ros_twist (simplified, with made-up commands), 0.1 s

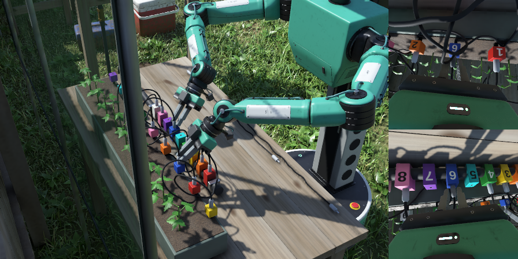R 707 -67 86, 68 20 -71, -29 96 0, 19. L 816 202 160, 69 -14 -71, 20 98 0, 19. Base. Camera 1281 1195 1123, -36 -70 -61, -88 47 -1

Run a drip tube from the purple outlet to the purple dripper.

right_twist: {linear: {x: -0.074, y: -0.024, z: 0.044}, angular: {x: 0.00, y: 0.00, z: 0.00}}
right_gripper: {position: 0.019}
left_twist: {linear: {x: -0.081, y: 0.013, z: 0.021}, angular: {x: 0.00, y: 0.00, z: 0.00}}
left_gripper: {position: 0.019}
cmd_vel: {linear: {x: 0.000, y: 0.000}, angular: {z: 0.00}}
